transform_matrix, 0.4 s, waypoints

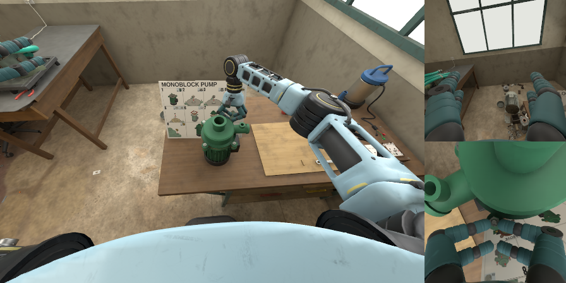R 537 -123 187, -30 1 -95, 41 91 -11, 8, tips 19 -13 110, 19 11 108, -19 10 107, -19 -10 108. L 477 426 527, 100 4 -7, 3 -99 -14, 112, tips 19 66 131, 19 -66 131, -19 -66 131, -19 66 131. Base. Camera 123 -4 674, 53 -4 -84, -8 -100 0
right matrix: -0.862 0.408 -0.301 0.537 0.424 0.906 0.015 -0.123 0.279 -0.115 -0.953 0.187; gripper: 0.008; thumb: 0.019 -0.013 0.110; index: 0.019 0.011 0.108; middle: -0.019 0.010 0.107; ring: -0.019 -0.010 0.108
left matrix: 0.077 0.031 0.997 0.477 -0.136 -0.990 0.041 0.426 0.988 -0.139 -0.072 0.527; gripper: 0.112; thumb: 0.019 0.066 0.131; index: 0.019 -0.066 0.131; middle: -0.019 -0.066 0.131; ring: -0.019 0.066 0.131
base: 0.000 0.000 0.000

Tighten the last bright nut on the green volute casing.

right matrix: -0.941 0.153 -0.302 0.538 0.156 0.988 0.014 -0.118 0.301 -0.034 -0.953 0.187; gripper: 0.000; thumb: 0.019 -0.010 0.109; index: 0.019 0.007 0.109; middle: -0.019 0.007 0.109; ring: -0.019 -0.007 0.109
